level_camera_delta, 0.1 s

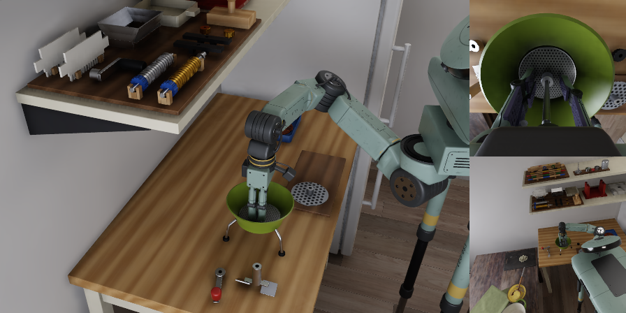R 68 844 973, 0 100 0, 32 0 95, 43. Base. Camera 945, 0 57 82, 100 0 0

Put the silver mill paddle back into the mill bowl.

R500470500
